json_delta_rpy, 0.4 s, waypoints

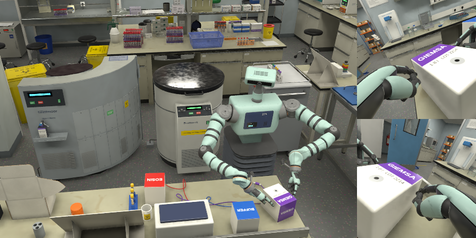R 592 -116 90, -15 44 -88, 88 47 8, 0, tips 27 66 80, 24 92 102, 4 34 53. L 533 54 93, 15 -44 -88, -98 -18 -8, 0, tips 28 -66 79, 25 -92 102, 5 -34 54. Base. Camera 1903 -751 1427, -86 11 -50, 13 99 -1

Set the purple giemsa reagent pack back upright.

{"right": {"position": {"x": -3.6, "y": 10.4, "z": -4.4}, "rotation": {"roll": -0.4, "pitch": 0.2, "yaw": -0.1}, "thumb": {"thumb_x": 0.4, "thumb_y": 0.3, "thumb_z": 0.2}, "index": {"index_x": 0.1, "index_y": -0.1, "index_z": 0.0}, "middle": {"middle_x": 0.0, "middle_y": 0.0, "middle_z": -0.1}}, "left": {"position": {"x": 3.1, "y": -12.0, "z": -7.9}, "rotation": {"roll": 0.0, "pitch": -0.1, "yaw": 0.0}, "thumb": {"thumb_x": 0.7, "thumb_y": 0.2, "thumb_z": 0.8}, "index": {"index_x": 0.1, "index_y": 0.0, "index_z": 0.0}, "middle": {"middle_x": 0.0, "middle_y": 0.7, "middle_z": 0.3}}, "base": {"forward": 0.0, "left": 0.8, "turn_left": 0.0}}
